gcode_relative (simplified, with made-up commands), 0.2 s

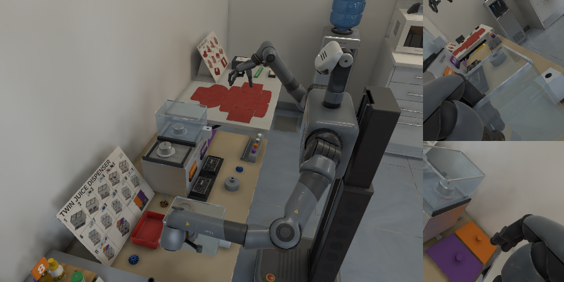R 450 -429 378, 9 1 -100, 98 17 9, 94, tips 17 -9 123, 28 100 125, 6 103 125, -13 40 66. L 486 370 99, -1 -20 -98, 6 98 -20, 0, tips 16 -39 123, 24 -53 124, 6 -53 125, -13 -54 121. Base. Camera 247 1094 1115, 19 -79 -59, -97 -24 1

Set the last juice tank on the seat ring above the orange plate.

T2 G91 G1 X0.0 Y0.0 Z6.8
T2 M100 (thumb) 3.0 -9.8 -8.4
T2 M100 (index) -1.0 6.4 -4.4
T2 M100 (middle) 0.0 4.7 -3.4
T2 M100 (ring) 0.0 2.1 -1.1
